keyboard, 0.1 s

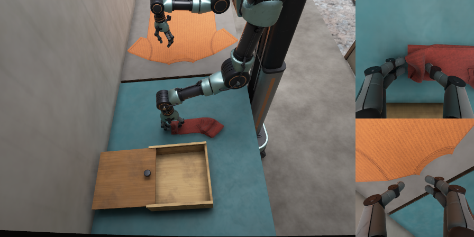R -189 861 1070, 0 100 0, 84 0 -54, 42, tips 0 -30 146, 12 29 147, -12 29 147. L -152 995 567, 3 100 0, 100 -3 4, 40, tips 0 30 146, 12 -28 147, -12 -28 147. Base. Camera 1013, -11 85 52, 99 13 0

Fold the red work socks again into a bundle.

R> x1 L> d2 l1 x11
